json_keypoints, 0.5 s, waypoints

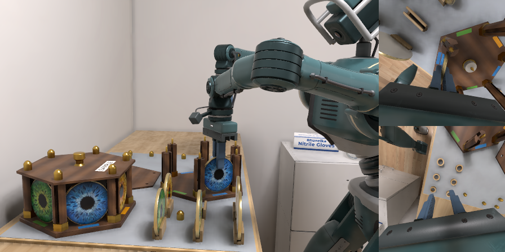R 389 -292 205, -1 0 -100, 90 44 0, 36. L 418 62 106, 0 0 -100, 45 -90 0, 6. Base. Camera 467 1045 373, 3 -99 -17, -100 -4 1
{"right": {"points": [389.3, -292.4, 324.8, 363.5, -304.3, 204.9, 413.9, -279.4, 204.8]}, "left": {"points": [418.4, 61.7, 225.8, 424.1, 50.2, 105.8, 412.4, 73.8, 105.8]}, "base": [0.0, 0.0, 0.000]}

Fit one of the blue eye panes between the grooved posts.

{"right": {"points": [388.7, -292.6, 324.8, 363.3, -304.7, 204.8, 414.0, -280.5, 204.8]}, "left": {"points": [418.3, 62.1, 221.8, 426.6, 45.3, 101.8, 410.0, 78.7, 101.8]}, "base": [-0.2, -0.2, 0.000]}
